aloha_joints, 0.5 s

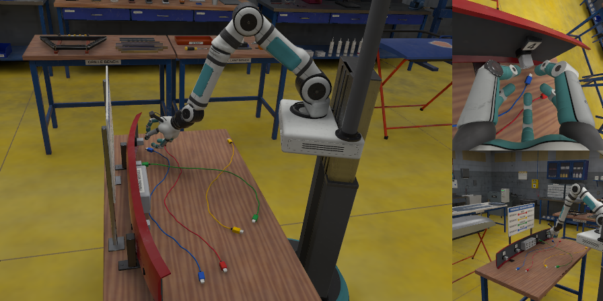R joints -7 44 116 44 -33 89, 686 -19 105, 70 -30 -64, -56 -79 -24, 50, tips 0 -33 147, 32 -10 147, 19 26 146, -19 27 147, -31 -10 147. Torso joints 786. Base. Camera 311 1441 910, 4 -87 -50, -99 -8 7
[-0.124, 0.760, 2.020, 0.777, -0.582, 1.560, 0.31, 0.000, -0.033, 0.147, 0.032, -0.010, 0.147, 0.019, 0.026, 0.146, -0.019, 0.027, 0.147, -0.031, -0.010, 0.147, 0.786, 0.000, 0.000, 0.000]

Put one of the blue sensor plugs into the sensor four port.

[-0.114, 0.780, 2.012, 0.751, -0.592, 1.579, 0.31, 0.000, -0.033, 0.147, 0.032, -0.010, 0.146, 0.019, 0.026, 0.146, -0.019, 0.027, 0.147, -0.031, -0.011, 0.146, 0.786, 0.000, 0.000, 0.000]
